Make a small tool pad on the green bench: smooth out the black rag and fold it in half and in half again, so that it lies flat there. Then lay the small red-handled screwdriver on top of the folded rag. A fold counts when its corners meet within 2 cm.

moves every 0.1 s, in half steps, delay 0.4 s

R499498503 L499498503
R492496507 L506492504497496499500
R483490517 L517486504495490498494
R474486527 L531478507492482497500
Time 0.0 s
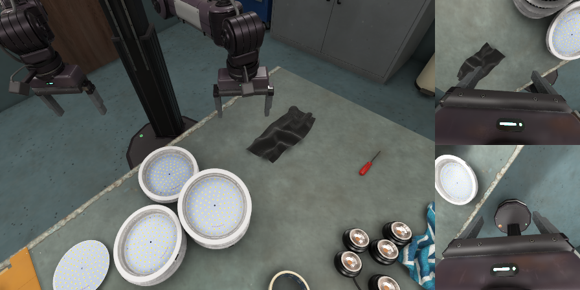C552 R399608363500600501400500504110e350570437 L505618363500600500400500504110e458572439

R466484535 L543468511488474496495
R463482536 L552462512485470495500
R463482536 L554462511487468494496
R469484531 L556462512486466492500
R477486524 L556462512484468493495
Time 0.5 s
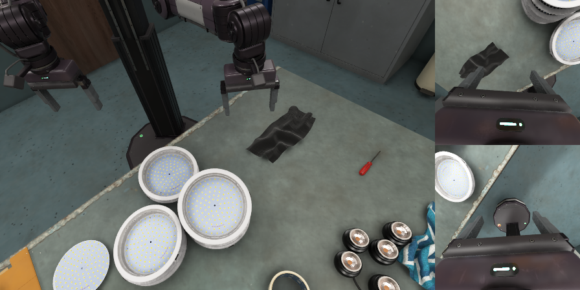C552 R395606367500600500400500504110e347571440 L511615363502600496400502494099e458572439

R484492515 L558462512485468495500
L558460512487468494496
L556460512486468492500
L557462514484468493496
L555462515487468494500
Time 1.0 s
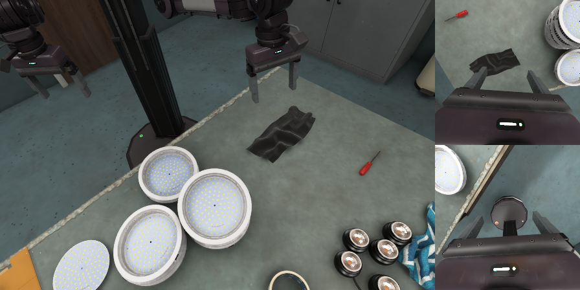C552 R388602375500600500400500505110e340573447 L526605366510598484407504464090e459572439

L553462514487470494500
L543468511489476494500
L529476508492482497500
L515486505495490498500
L506494504497496499497
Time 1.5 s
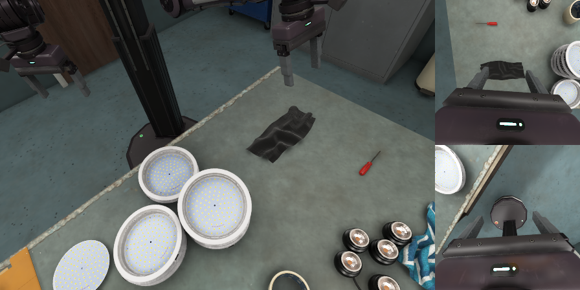C552 R387602375500600501400500505110e340573448 L542595369522595476423502437082e464571438

L499498503500500500497
L497498503500500500497
hold
hold
L498498501
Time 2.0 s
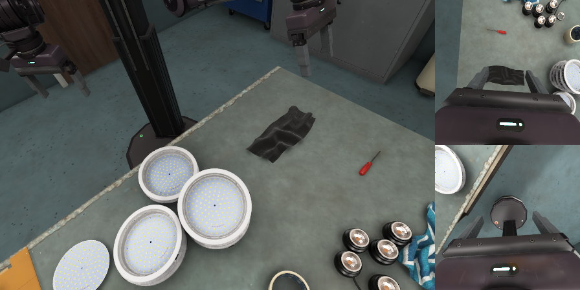C552 R387602375500600501400500505110e340573448 L549591371527593474431500428082e467571438

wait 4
R497498503 L497496503
R495498504 L495494504
hold
L497498503
hold
hold
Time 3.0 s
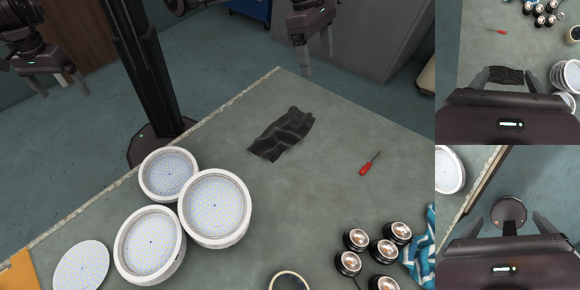C552 R387602375500600501400500505110e340573448 L549591371527593474431500428079e467571438

hold
R499504503e507506502 L499502503
R499512503e507514502 L499512503e504514500
R499522503e504524499 L499522503e504524500
R498532501e503534497 L496530501e503534501
R498540501e502540499 L496538501e503540501
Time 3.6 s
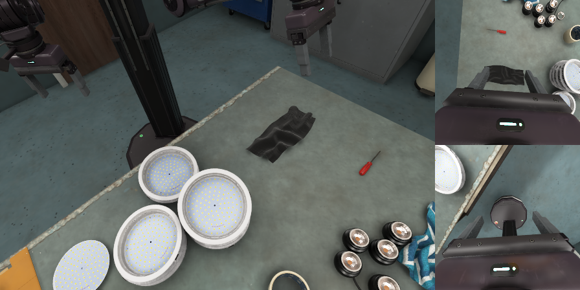C552 R387602375500600501400500505110e340573448 L548590371527593474431500428079e466571438

R499546503e502542499 L499546503e501542502
R497550503e501542502 L499550503e498542501
R497546503e500540500 L497544503e500542500
R499538503e501540497 L497536503e502540499
R498538501e503540497 L499536503e504540499
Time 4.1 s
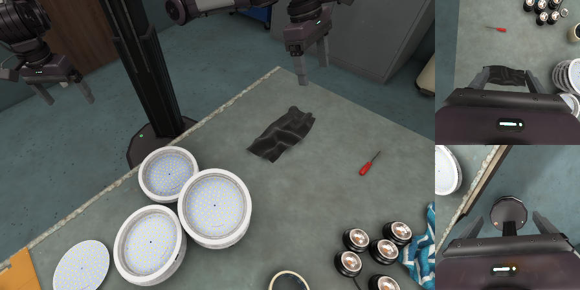C552 R387610375500600501400500504110e341581449 L548598371527593474431500428079e467578438

R498540501e503540497 L499538503e502540499
R499542503e501540497 L498540501e502540499
R499538503e501540497 L498538501e502540499
R497538503e501540497 L497538503e503540501
R498538501e503540497 L497536503e503540501
